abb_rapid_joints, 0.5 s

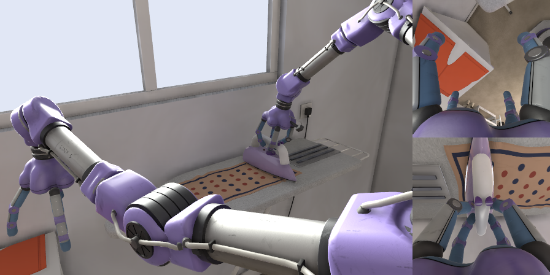R joints -46 143 86 155 -38 -21, 657 -522 998, 26 -2 -97, 85 47 22, 31, tips 0 -20 180, 21 0 180, 1 30 179, -29 0 179. L joints 68 3 42 51 -134 117, 800 300 1043, 7 0 -100, -35 -94 -3, 195, tips 0 110 179, 110 0 179, 0 -110 179, -110 0 179. Camera 91 510 1491, 63 -69 -36, -75 -66 -4
T_ROB_R: MoveAbsJ [-45.6,143.5,85.9,155.2,-38.0,-21.2], vmax, fine, tool0;
T_ROB_R: g_MoveTo 30.6;
T_ROB_R: Set_thumb [0.0,-20.0,179.7];
T_ROB_R: Set_index [20.7,0.4,179.9];
T_ROB_R: Set_middle [0.5,30.1,179.3];
T_ROB_R: Set_ring [-28.6,-0.4,179.3];
T_ROB_L: MoveAbsJ [67.5,3.5,42.4,51.5,-134.4,116.5], vmax, fine, tool0;
T_ROB_L: g_MoveTo 195.4;
T_ROB_L: Set_thumb [0.0,109.8,178.8];
T_ROB_L: Set_index [109.9,0.0,178.8];
T_ROB_L: Set_middle [0.0,-109.8,178.8];
T_ROB_L: Set_ring [-109.8,0.0,178.8];

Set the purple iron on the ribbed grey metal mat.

T_ROB_R: MoveAbsJ [-45.5,143.4,86.0,155.1,-38.0,-21.1], vmax, fine, tool0;
T_ROB_R: g_MoveTo 0.0;
T_ROB_R: Set_thumb [0.0,4.0,162.3];
T_ROB_R: Set_index [-13.5,-1.8,156.2];
T_ROB_R: Set_middle [-0.8,-5.0,159.9];
T_ROB_R: Set_ring [5.1,1.4,160.1];
T_ROB_L: MoveAbsJ [67.5,3.5,42.5,51.6,-134.5,116.6], vmax, fine, tool0;
